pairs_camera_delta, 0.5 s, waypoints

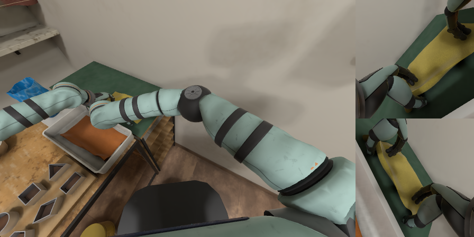R -213 3 575, 5 55 84, 21 -82 52, 40, tips 13 13 104, 18 66 105, 3 65 105. L -353 -62 615, -7 52 85, -35 79 -51, 40, tips 13 -13 105, 18 -66 105, 3 -66 105. Base. Camera 496, 2 -55 -83

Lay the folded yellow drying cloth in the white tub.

R: position x=+0 y=+1 z=+1 rotation rx=+0.1 ry=-0.1 rz=+0.0 grip=-23 thumb thumb_x=+0 thumb_y=+13 thumb_z=+0 index index_x=+0 index_y=-12 index_z=+0 middle middle_x=+0 middle_y=-12 middle_z=+0 | L: position x=+0 y=+1 z=+0 rotation rx=-0.1 ry=-0.1 rz=+0.0 grip=-22 thumb thumb_x=+0 thumb_y=-10 thumb_z=+0 index index_x=+0 index_y=+9 index_z=+0 middle middle_x=+0 middle_y=+8 middle_z=+0 | base forward=+0 left=+0 turn_left=+0.0
